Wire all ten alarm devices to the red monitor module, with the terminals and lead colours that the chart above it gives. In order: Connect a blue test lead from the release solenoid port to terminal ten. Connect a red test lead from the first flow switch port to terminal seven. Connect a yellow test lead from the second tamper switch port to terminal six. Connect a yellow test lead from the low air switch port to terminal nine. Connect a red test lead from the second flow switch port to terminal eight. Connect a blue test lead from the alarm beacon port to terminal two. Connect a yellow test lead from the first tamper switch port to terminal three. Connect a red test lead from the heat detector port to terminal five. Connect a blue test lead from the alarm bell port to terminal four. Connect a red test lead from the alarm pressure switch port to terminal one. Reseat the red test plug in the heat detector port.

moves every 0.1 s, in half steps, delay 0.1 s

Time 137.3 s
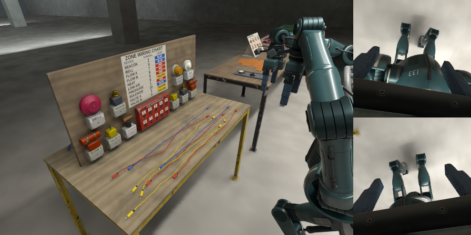C530 R602588474500600500563500577110e674556474 L595574414500600501564499577110e584555349

hold
B503500500
B510500501
B520499502
B531499503
B541499504
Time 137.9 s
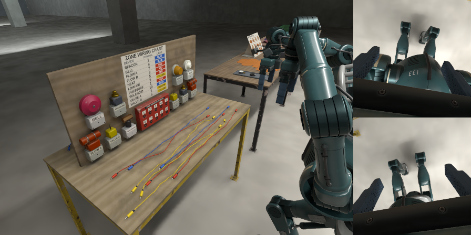C530 R596588478500600500563500578110e668556479 L590574419500600501563499577110e579555353

B549499504
B556498505
B562498506
B567498507
B570498506
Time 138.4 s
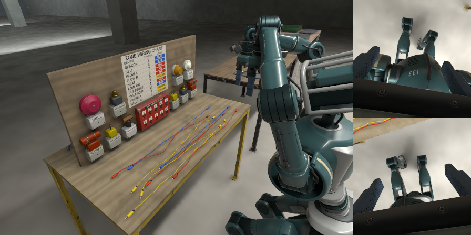C530 R572588497500600500561500579110e644556499 L566574437500600501562499579110e557555371

B571498506
B572498506
B569498507
B566498506
B561499506
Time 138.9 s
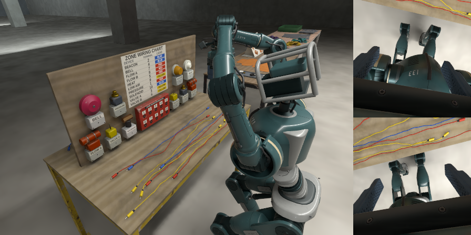C530 R542588518500600500560500580110e614556522 L537574459501600501560499580110e530555392

B556499505
B548499505
B540499504
B530499503
B521499502
